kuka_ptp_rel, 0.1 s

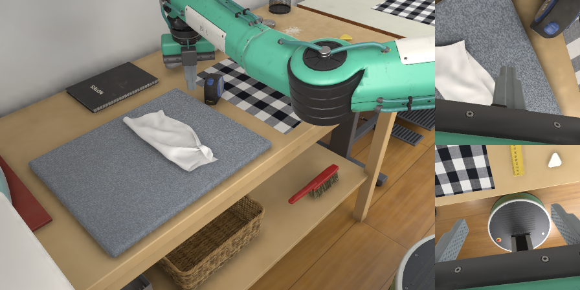R joints 105 16 -90 88 -75 94 -107, 578 6 278, 0 0 -100, 0 -100 0, 110. L joints 76 44 -68 56 77 -90 -28, 752 458 99, 7 -5 -100, -61 -79 0, 0. Torso joints 591. Camera 101 962 590, 58 -51 -64, -69 -73 -4

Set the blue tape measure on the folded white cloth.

L: PTP_REL {A1 0.07, A2 -0.37, A3 -0.03, A4 0.00, A5 0.00, A6 -0.11, A7 -0.58}
L: GRIP(0.2)
